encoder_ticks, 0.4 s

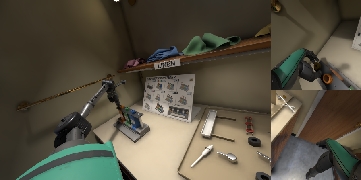R joints 37 55 -10 144 47 -101 47, 447 -217 94, 0 0 -100, 100 1 0, 96, tips 15 -12 123, 21 106 124, 4 106 125, -13 107 122, -28 104 102. L joints 115 105 -78 61 57 -77 39, 276 857 151, 1 -1 -100, -10 -99 1, 32, tips 15 -24 124, 24 -71 125, 6 -71 125, -10 -42 58, -22 -40 54. Torso joints 124. Base. Head 67 9. Camera 175 86 441, 32 91 -27, 88 -39 -27
2464,2672,1934,3684,2583,903,2580,96,15,-12,123,21,106,124,4,106,125,-13,107,122,-28,104,102,3356,3242,1155,2746,2694,1177,2489,32,15,-24,124,24,-71,125,6,-71,125,-10,-42,58,-22,-40,54,124,0,0,2048,2810,2156

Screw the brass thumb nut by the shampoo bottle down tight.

2463,2672,1934,3684,2583,903,2580,96,15,-12,123,21,106,124,4,106,125,-13,107,122,-28,104,102,3311,3055,1211,2537,2495,966,2892,22,15,-29,124,24,-66,125,6,-66,125,-10,-40,66,-21,-39,60,124,0,0,2048,2809,2156
